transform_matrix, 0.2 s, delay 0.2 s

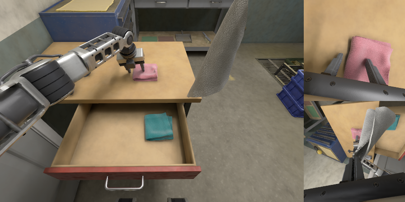R 463 -204 1187, 49 51 -70, -82 -1 -58, 3. L 677 77 829, 37 -12 -92, 0 -99 13, 59. Base. Head 0 49. Camera 118 0 1229, 66 0 -75, 0 -100 0
right matrix: 0.300 -0.818 0.491 0.463 -0.859 -0.007 0.512 -0.204 -0.415 -0.575 -0.705 1.187; gripper: 0.003
left matrix: 0.928 0.000 0.372 0.677 0.050 -0.991 -0.125 0.077 0.368 0.135 -0.920 0.829; gripper: 0.059
base: 0.000 0.000 0.000
head: -0.001 0.851

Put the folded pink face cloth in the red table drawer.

right matrix: 0.300 -0.819 0.489 0.463 -0.859 -0.008 0.512 -0.204 -0.415 -0.574 -0.706 1.187; gripper: 0.000
left matrix: 0.929 -0.007 0.370 0.679 0.042 -0.991 -0.125 0.076 0.368 0.131 -0.921 0.820
head: -0.003 0.853
